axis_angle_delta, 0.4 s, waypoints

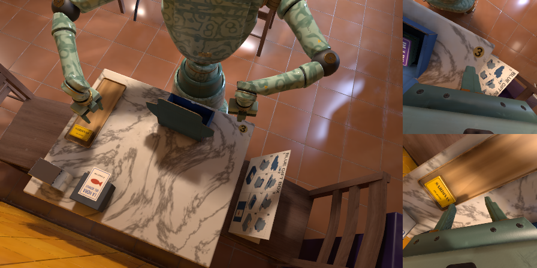R 455 -444 842, 0 1 -100, -87 50 0, 67. L 430 169 878, 0 10 -100, 8 99 10, 0. Base. Camera 943 -45 1857, -40 5 -92, -6 99 8

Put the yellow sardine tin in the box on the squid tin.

right position: 5.4 -6.1 -0.9; rotation: -0.03 -0.03 1.00 13.1
left position: 0.0 0.0 0.0
base: 0.0 0.0 0.0
